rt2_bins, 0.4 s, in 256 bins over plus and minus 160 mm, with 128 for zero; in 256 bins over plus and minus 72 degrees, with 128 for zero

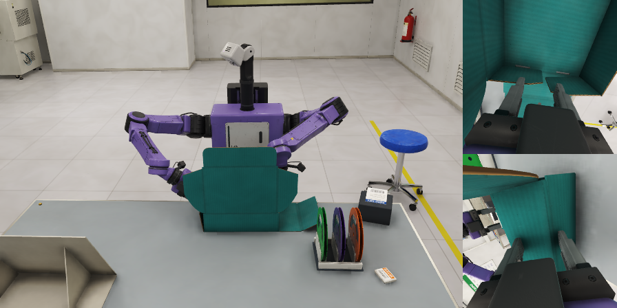R 514 -164 905, -1 79 -61, 1 -61 -79, 64. L 518 121 889, -3 -1 -100, -100 0 3, 54. Base. Camera 1929 35 1744, -90 -6 -42, -5 100 -3

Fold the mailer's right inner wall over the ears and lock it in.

0 128 129 128 128 128 128 80 128 128 128 128 128 128 104 128 128 128
